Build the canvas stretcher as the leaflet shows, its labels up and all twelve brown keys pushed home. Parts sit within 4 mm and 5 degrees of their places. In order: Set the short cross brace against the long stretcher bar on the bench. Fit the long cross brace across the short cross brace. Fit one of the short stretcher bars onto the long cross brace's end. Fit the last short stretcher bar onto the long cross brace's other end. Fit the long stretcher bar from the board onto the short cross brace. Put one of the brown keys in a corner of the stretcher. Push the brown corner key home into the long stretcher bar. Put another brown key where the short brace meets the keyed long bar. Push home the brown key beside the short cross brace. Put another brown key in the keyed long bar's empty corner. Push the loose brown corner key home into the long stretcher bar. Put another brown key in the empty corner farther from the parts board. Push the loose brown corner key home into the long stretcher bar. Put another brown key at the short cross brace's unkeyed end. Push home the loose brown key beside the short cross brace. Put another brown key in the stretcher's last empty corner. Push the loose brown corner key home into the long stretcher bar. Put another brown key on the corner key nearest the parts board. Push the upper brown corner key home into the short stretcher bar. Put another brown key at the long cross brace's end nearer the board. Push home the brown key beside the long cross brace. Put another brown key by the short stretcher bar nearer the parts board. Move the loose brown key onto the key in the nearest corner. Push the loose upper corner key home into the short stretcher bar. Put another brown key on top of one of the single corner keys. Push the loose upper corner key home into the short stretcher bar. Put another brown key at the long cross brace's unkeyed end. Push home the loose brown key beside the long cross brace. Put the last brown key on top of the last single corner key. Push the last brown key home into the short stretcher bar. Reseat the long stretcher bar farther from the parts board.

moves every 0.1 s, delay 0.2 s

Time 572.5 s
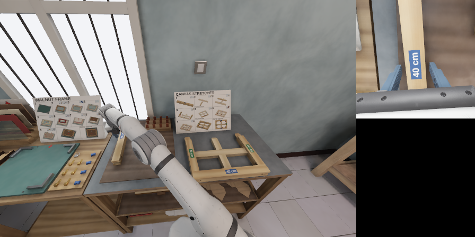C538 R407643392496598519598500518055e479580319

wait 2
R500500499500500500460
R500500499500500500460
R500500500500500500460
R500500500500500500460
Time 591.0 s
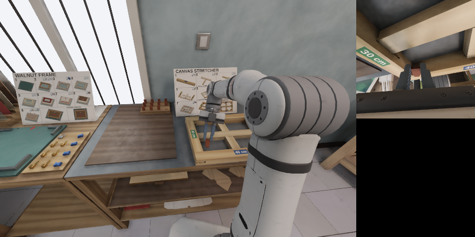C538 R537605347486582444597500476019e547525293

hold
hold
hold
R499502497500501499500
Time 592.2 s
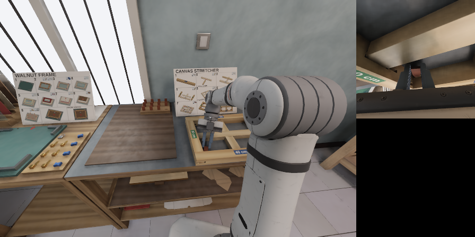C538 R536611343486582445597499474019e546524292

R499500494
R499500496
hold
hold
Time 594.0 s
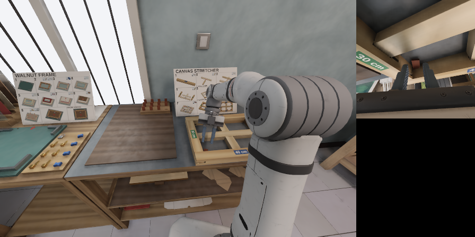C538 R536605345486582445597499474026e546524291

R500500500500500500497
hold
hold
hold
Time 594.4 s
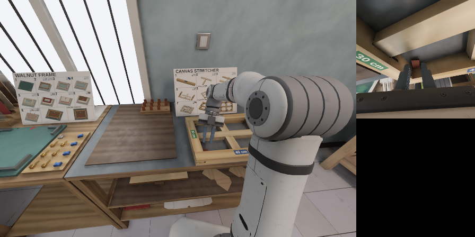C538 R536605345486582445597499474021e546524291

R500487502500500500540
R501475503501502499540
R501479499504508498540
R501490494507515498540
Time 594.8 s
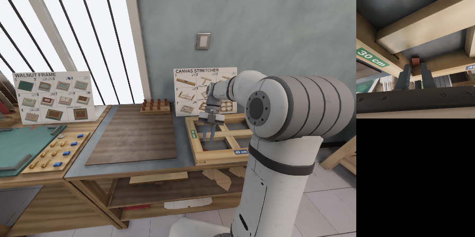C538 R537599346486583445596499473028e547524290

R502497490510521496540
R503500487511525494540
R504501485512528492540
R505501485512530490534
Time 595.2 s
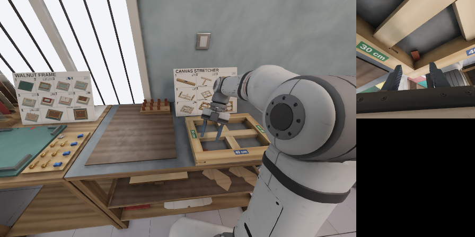C538 R537597342477590463584499446064e548520275

R505500484510530488500
R506500484509530487500
R507501484508529487500
R507500484506528487500
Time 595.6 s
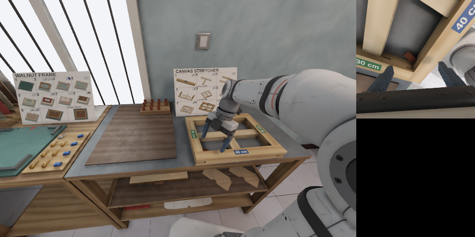C538 R540598335482598488552499414098e547518253

R507501486504524488500
R505503488502519490500
R504514492501513493500
R502525495500508496500
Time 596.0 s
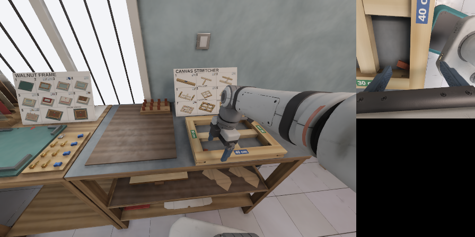C538 R543598329497600499518500402098e547519240

R501528498
R500524499
R500514499
R500504500
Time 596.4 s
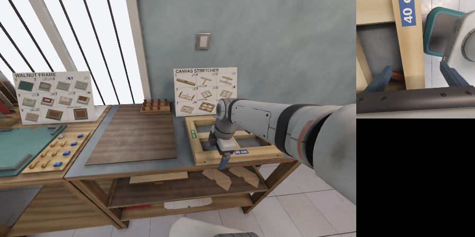C538 R543610328500600499511499401098e547519241

hold
hold
R499503501501500500500
R498506501
R497506501
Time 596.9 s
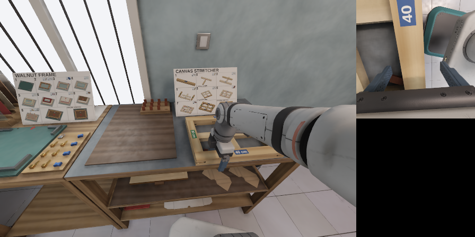C538 R543610328500600500511500401098e547519242

R495503500
R493501501
R493500502
R493500502
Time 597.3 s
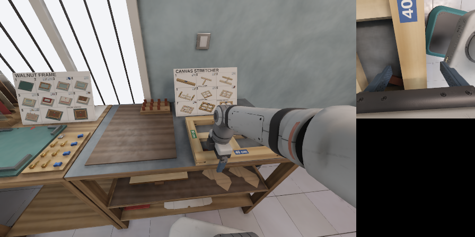C538 R541613328500600500511500401098e548518243

R494500501
R496500501
R498500503
R499500507
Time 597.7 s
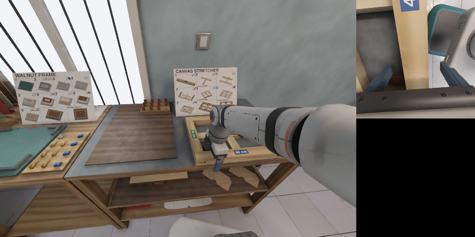C538 R539613329500600500511500401098e548518244

R499500511
R496500508
R493500503
R491499499
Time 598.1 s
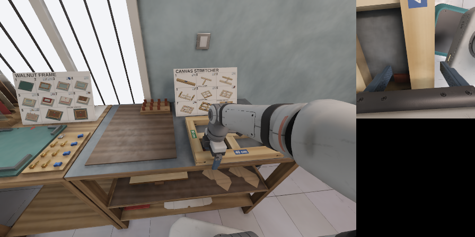C538 R538613332500600500511500401098e548518247

R491500498
R494500498
hold
hold
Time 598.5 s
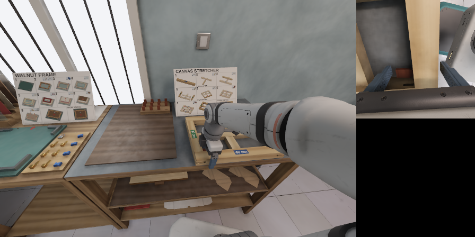C538 R534613332500600500511500401098e548518247

R500500500500501500466
hold
hold
hold
hold
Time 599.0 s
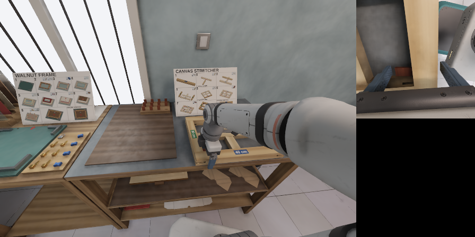C538 R534613332500600500510500400092e548518247

hold
hold
hold
hold
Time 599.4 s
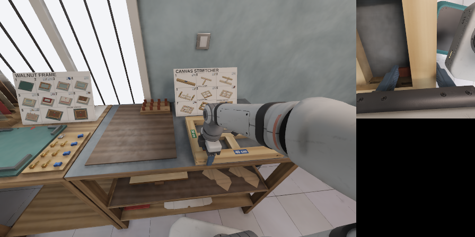C538 R534613332500600501510500400067e548518247

hold
R500499500500500500510
R500499500500500500508
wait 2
R500493500
R500480500
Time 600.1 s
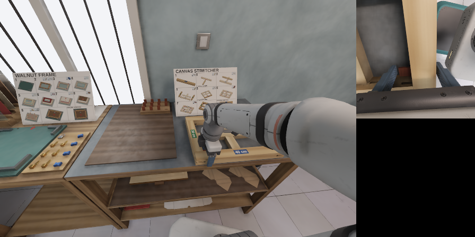C538 R534612332500600501510501400075e548518247

R498469503500498499500
R495465508500495498500
R489473516501491495500
R482486525502486491500
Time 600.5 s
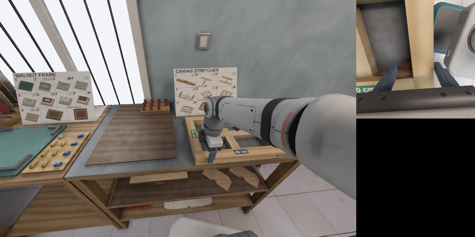C538 R533603333501600501512501401075e549518245

R475495533503481488500
R471498539504477487500
R469498543506475487500
R468497545508475487500
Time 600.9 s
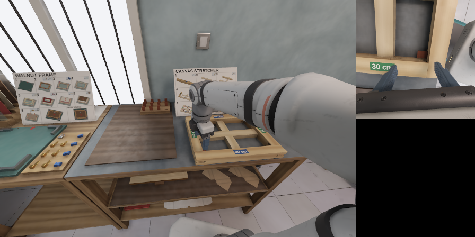C538 R525597344515599506535501406075e546518258

R467496544509475488500
R467496545510475489500
R466496546511475489500
R465496546512475490500
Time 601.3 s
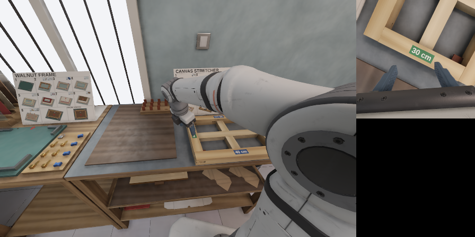C538 R510595363528593526567500426075e537519272

R465495545513474492500
R464495546514474494500
R464495546515475495500
R463495545515475496500
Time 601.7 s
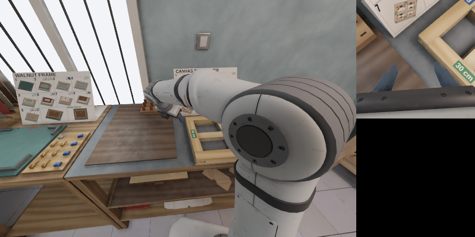C538 R492593386524580555592500461075e530522280

R464495542515476497500
R467495538514478499500
R472497533512481500500
R479500528509486501500
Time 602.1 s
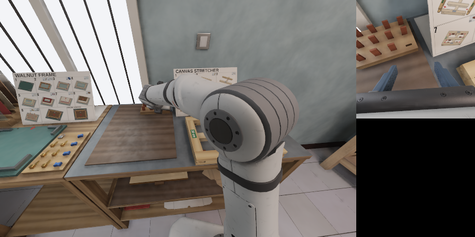C538 R478591402507567574600500491075e525525287

R486506523506491501500
R494512519
R499511513501498501500
R500506506
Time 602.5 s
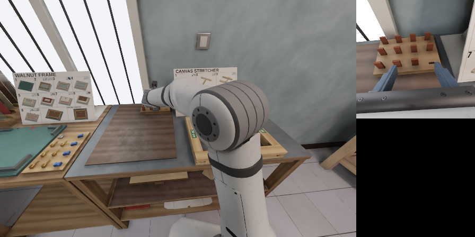C538 R469593413492558581600500509075e522529294

hold
hold
R500504505500501500460
R500507511501501500460
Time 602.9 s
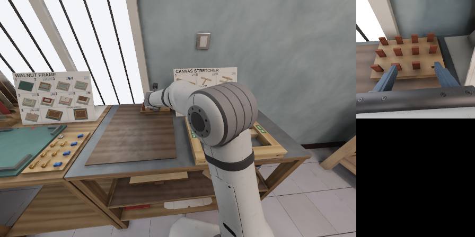C538 R469595416491557581599501511075e522529295

R500510513501500500460
R500508511501500501460
R499505507500500501465
hold
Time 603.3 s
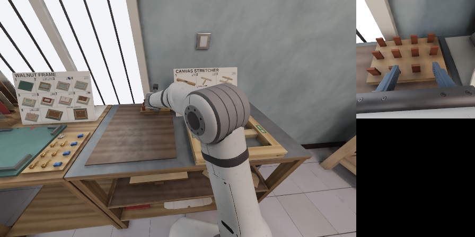C538 R469598420491557582600501510058e520532299

hold
hold
hold
hold
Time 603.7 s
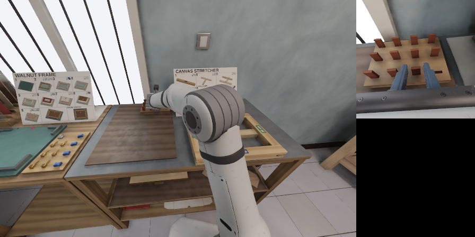C538 R468599421491557582600501510028e520532300

R500499500500500500497
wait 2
R501500500500500500497
hold
R500500500500500500497
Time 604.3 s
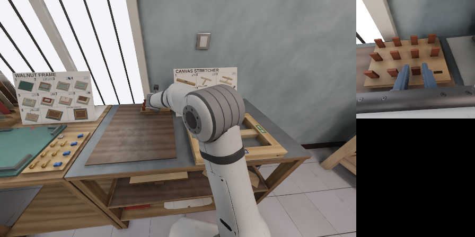C538 R468599421491557582600501510022e520532300

hold
R500500500500500500497
hold
hold
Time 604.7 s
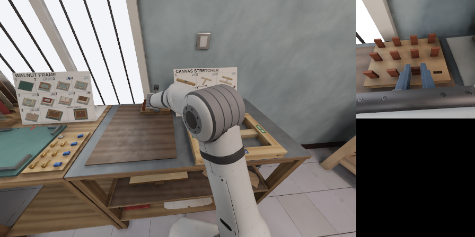C538 R468599421491557582600502510018e520532300

R500495500500500500496
R500487500500500500509
R500480499
R499476499
R505477497498501500500
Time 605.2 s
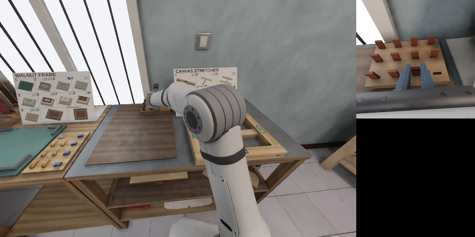C538 R469594421491557582600501510018e521531299

R516481491494502499500
R529489484489502499500
R539498477485503499500
R545504474483504499500
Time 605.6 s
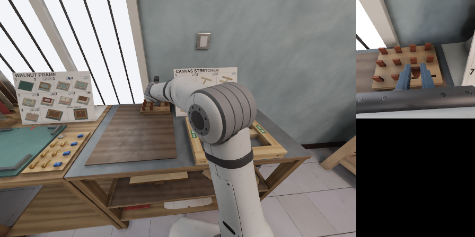C538 R473586418493562578600501508019e525528294

R547505471481504499500
R547505471480504499500
R547506471481504500500
R548505471481504500500
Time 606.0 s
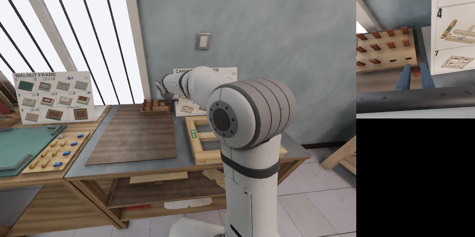C538 R493588407498580560600501503019e533524288

R548504470481504500500
R547504471481504500500
R548504471481505500500
R548504470480505500500
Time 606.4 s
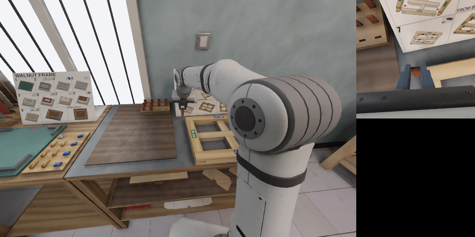C538 R513590395500593536600501497019e539522285

R547504470480504501500
R547503471481504501500
R548503471481505501500
R548503470481505502500
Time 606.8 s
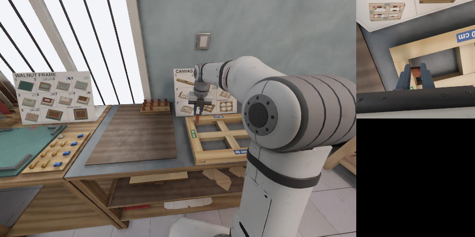C538 R536592380499600505599501490019e544522286

R548502470481504502500
R547501470481504502500
R547502471481504502500
R547502471481504502500
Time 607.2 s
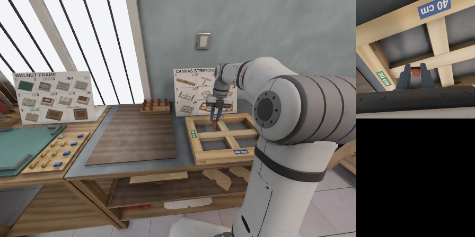C538 R556593368495597478599502484019e550524289

R547501471481504502500
R543503474482504502500
R536508478485503502500
R525516484490502501500
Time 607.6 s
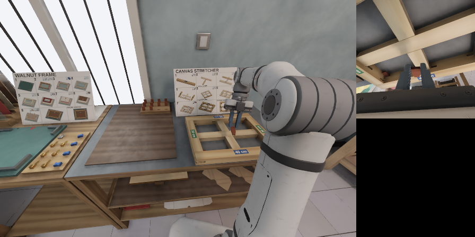C538 R575593356488588453597501478019e558527295

R514526491494501500500
R506530497
R501527500
R500518500
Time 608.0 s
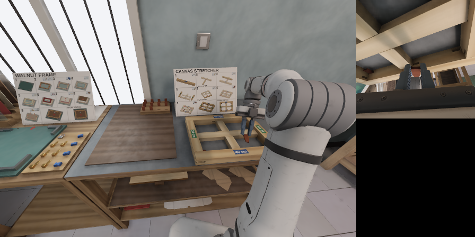C538 R583602352486582445597500476019e562529300

R500508500
hold
hold
hold
